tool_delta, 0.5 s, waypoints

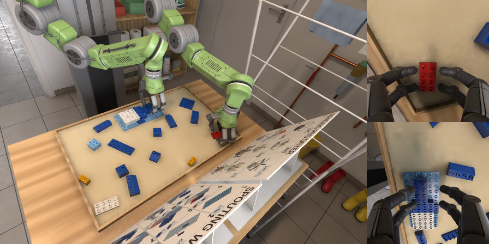R -53 546 607, 0 100 1, 61 1 -79, 49, tips 18 -33 146, 18 32 146, -18 32 146, -18 -32 146. L 240 601 524, 0 100 0, -30 0 95, 40, tips 19 28 130, 18 -28 130, -18 -28 130, -18 28 130. Base. Camera 1448, 11 71 69, 99 -15 0

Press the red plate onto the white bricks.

R499518529500500500506t500497500i500504500m500504500r500496500 L500500500500500500501t500500500i500499500m500500500r500501500 B500500500
